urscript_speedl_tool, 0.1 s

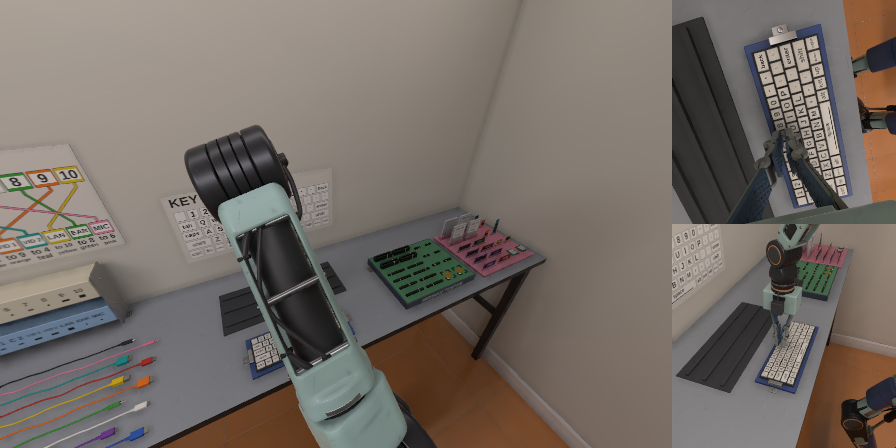R -118 679 484, 0 100 0, 43 0 -90, 7. Camera 716, 0 56 83, 100 0 0

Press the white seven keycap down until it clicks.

speedl(in_tool([0.000, 0.000, -0.050, 0.00, 0.00, 0.00]), a=5)
rq_move(240)
